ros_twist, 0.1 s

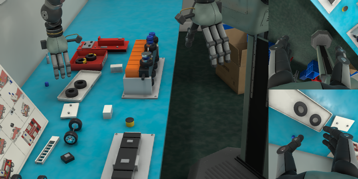R 687 -307 114, 1 0 -100, 19 98 0, 57, tips 0 -38 145, 23 36 146, 0 37 147, -23 35 146. L 421 243 318, 0 0 -100, 0 -100 0, 126, tips 0 76 145, 23 -74 147, 0 -74 147, -23 -74 147. Base. Camera 1083 1116 808, -39 -78 -49, -88 48 -7

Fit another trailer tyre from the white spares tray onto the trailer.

right_twist: {linear: {x: -0.069, y: 0.036, z: -0.053}, angular: {x: -0.01, y: 0.00, z: 0.79}}
right_gripper: {position: 0.057}
right_thumb: {thumb_x: 0.000, thumb_y: 0.000, thumb_z: 0.000}
right_index: {index_x: 0.000, index_y: 0.000, index_z: 0.000}
right_middle: {middle_x: 0.000, middle_y: 0.000, middle_z: 0.000}
right_ring: {ring_x: 0.000, ring_y: 0.000, ring_z: 0.000}
left_twist: {linear: {x: 0.000, y: 0.000, z: 0.000}, angular: {x: 0.00, y: 0.00, z: 0.00}}
left_gripper: {position: 0.126}
left_thumb: {thumb_x: 0.000, thumb_y: 0.000, thumb_z: 0.000}
left_index: {index_x: 0.000, index_y: 0.000, index_z: 0.000}
left_middle: {middle_x: 0.000, middle_y: 0.000, middle_z: 0.000}
left_ring: {ring_x: 0.000, ring_y: 0.000, ring_z: 0.000}
cmd_vel: {linear: {x: 0.000, y: 0.000}, angular: {z: 0.00}}
